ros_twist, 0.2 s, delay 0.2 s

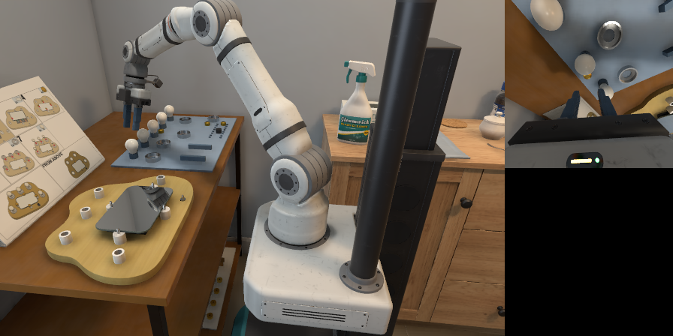R 606 -276 878, 13 25 -96, -90 45 0, 34. Base. Camera 80 702 1261, 12 -88 -46, -99 -13 0

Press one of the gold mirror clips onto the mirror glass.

twist: {linear: {x: 0.002, y: 0.000, z: -0.001}, angular: {x: 0.00, y: 0.00, z: 0.00}}
gripper: {position: 0.034}
cmd_vel: {linear: {x: 0.000, y: 0.000}, angular: {z: 0.00}}
